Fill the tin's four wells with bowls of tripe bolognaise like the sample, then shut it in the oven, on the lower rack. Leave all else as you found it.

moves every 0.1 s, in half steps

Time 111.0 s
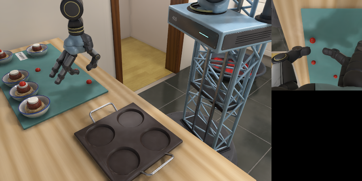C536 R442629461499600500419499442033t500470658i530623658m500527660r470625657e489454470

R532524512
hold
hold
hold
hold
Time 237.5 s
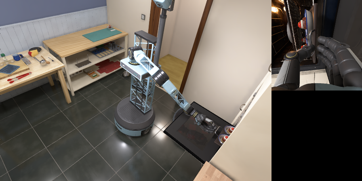C542 R688806467570514430490599510000t500488674i530511678m500511678r470511678e561713529

Rt500510496
Rt500496503
R495488506t500490505
R489470513t500491504
R486452515t500493503
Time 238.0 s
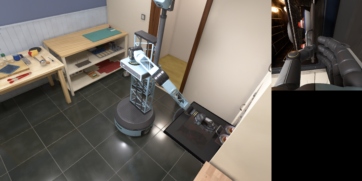C542 R687804469570514430490599510000t500489674i530511678m500512678r470511678e560710529

R491446511
R502458498e498462504
R518476482
R532492469
R534498464
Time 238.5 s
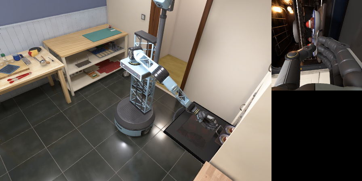C542 R688796468570514430490599510002t500486676i530511678m500511678r470511678e560705529

R539500460
R545498455i500499500
R554498446e542534519
R555498444r500499500
R556496446i500498501m500500501r500499499
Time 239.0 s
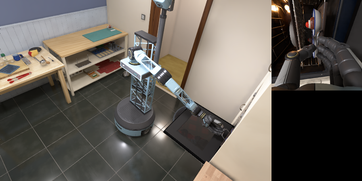C542 R701796455570514430490599510002t500486676i530511678m500511678r470511678e568713533

R554498446r500498499
R550498445r500498499
R548500451
R539498458i500500498m500499499r500500501
R532498469i500503498m500499498r500501501
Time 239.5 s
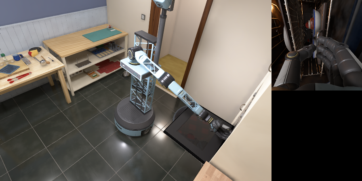C542 R714796442570515430490599510002t500486676i530510679m500511679r470510678e578727540

R520498480i500504499
R509500491500502500500i500502500m500500498r500501501
Ri500499501
R500498500m500501501r500501500
Rm500500502r500499499
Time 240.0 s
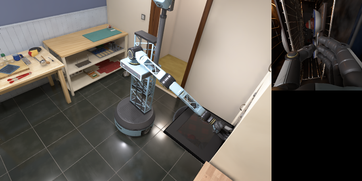C542 R717796440570515430490599510002t500485676i530512678m500511676r470512679e581731542

Rr500497498
R496500504t500499500i500502500m500502501r500502500
R479498522t500495500i500506500m500506500r500507500
R459498542t500492500i500509500m500510500r500510500e460438465
R443496558t500490500i500511500m500511500r500511500
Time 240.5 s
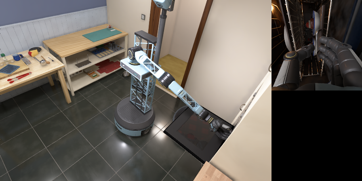C542 R711796445569514429490599510014t500480676i530518678m500518678r470518678e577725539

R436498565t500488500i500511500m500512500r500511500
R432498567t500488500i500512500m500512500r500511500e443426470
R422496572t500488500i500512500m500512500r500511500e439428471
R413492577502498502500t500488500i500512500m500511500r500512500e437424473
R400492581t500488500i500511500m500511500r500512500e430428474
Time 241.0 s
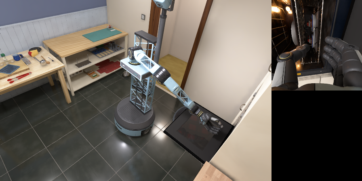C542 R692795462570516430489599511048t500463676i530536678m500535678r470535678e563707531

R392484583502500502500t500488500i500511500m500511500r500512500e428420480
R386486588504500502500t500488500i500511500m500512500r500511500e427424484
R384484586504500504500t500487500i500512500m500512500r500511500e429428488
R384486586504500504500t500487500i500512500m500512500r500511500e431438490
R386486586t500487500i500512500m500511500r500512500e432444492
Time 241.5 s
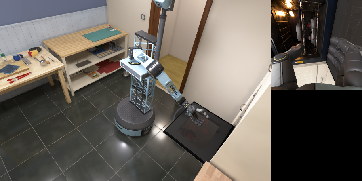C542 R663791483569520430486598514084t500446676i530553678m500553678r470552678e545689526

R386486586504500502500t500490500i500510500m500509500r500510500e436448497
R386486586504500502500e438450499
R388486584504500502500e439454501
R392486583502500502500e445462502
R408488570502500502500e453470503
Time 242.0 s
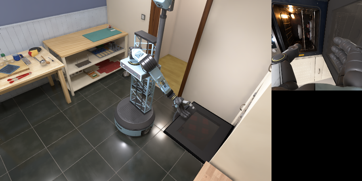C542 R635788504568523431483597517098t500438676i530561678m500560678r470560678e530677526

R428490554e466478502
R456494533
R480498516500500500500
hold
hold
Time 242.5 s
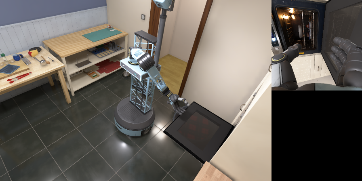C542 R627787510568524431483597517098t500438676i530561678m500560678r470560678e525674526

R477514506502500502500
R450530513
R424544518504500502500e461526486
R413554521504500502500e458534483
R415570521504500504500e460550479
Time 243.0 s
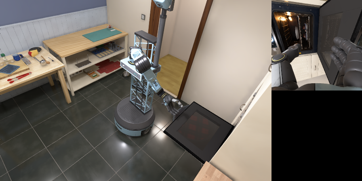C542 R615795513568527432481596519098t500438676i530561678m500560678r470560678e518678524

R428588516e467572474
R457606505502500502500e491596475
R486616498e509612477
R505620494e522618482
R511616487e525612489
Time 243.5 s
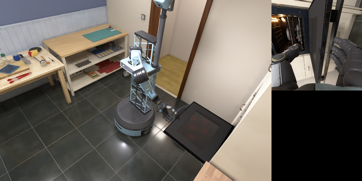C542 R606824514568529432480596520098t500438676i530561678m500560678r470560678e517702518

R532586469e531574495
R552548451e528534499
R554516448e528506503
R541500458e518490502
R523480478e510476503
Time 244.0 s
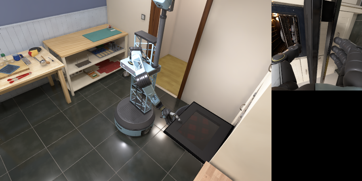C542 R616833503567529432480596520098t500438676i530561678m500560678r470560678e523713518

R507452491500500500500e494452501
R498432504498500498500e486442502
R498406504i500497500r500497500e481420506
R498384504496500496500i500495500m500495500r500495500e481402512
R502376500496500496500i500494500m500494500r500494500e482394518
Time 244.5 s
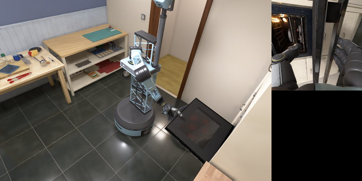C542 R616813503568526431481597518102t500438676i530564678m500564678r470564678e520697519

R507370495494500495500r500493500e481392524
R511370491494500495500i500494500m500494500e481392528
R516372486495500493500m500494500r500493501e482394532
R520374480495500493500i500494500m500494500e486396537
R527376473494500495500r500494500e489400541
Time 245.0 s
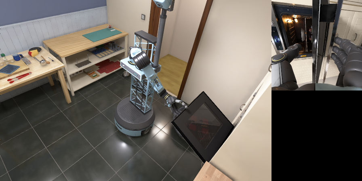C542 R620781499569520430486598514099t500438676i530560678m500560678r470561678e516671527

R532378469494500495500e491404545
R536382464494500495500e493414545
R541386460495500493500i500497500e497422544
R547388453495500493500e502432540
R552392449494500495500i500498500e504442537
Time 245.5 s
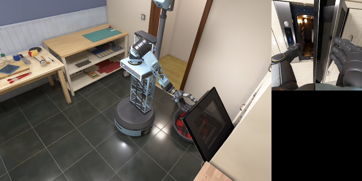C542 R629755490569515430489599511098t500438676i530559678m500559678r470560678e515650538

R557398444494500495500m500497500r500497500e506454533
R559402440495500493500m500498500e513464528
R563408437495500493500i500499500e518476520
R568412433495500493500m500498501e521486510
R570420429494500495500e526500503
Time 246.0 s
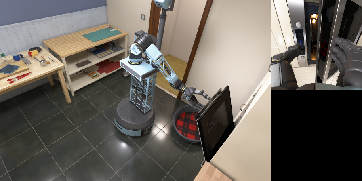C542 R646730474570509429494600507100t500438676i530560678m500561678r470560678e519641544

R575426426494500495500e532510498
R577434422495500493500e539520490
R579440420495500493500i500499501r500497501e544530485
R582450419495500493500i500501500r500497501e549540479
R579460420494500495500m500499500r500499501e553548478
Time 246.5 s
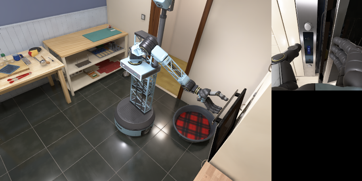C542 R667714454571503429498600503097t500438676i530559678m500558679r470558678e528646542

R570470427494500495500m500502500r500501500e551550477
R559480438i500501500m500502499r500503499e546548481
R546488453496500498500e538540486
R532494467
R516500484r500501500
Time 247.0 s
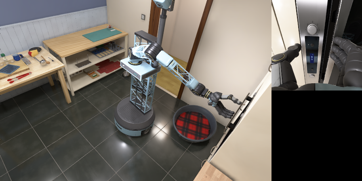C542 R679710441571500429500600500099t500438676i530560678m500560678r470560677e539657538

hold
hold
R486508515t500498500i500501501m500501501r500501501
R464512536500502500500t500495500i500505501m500505501r500505501
R439516560504500502500t500492499i500508500m500508500r500508500
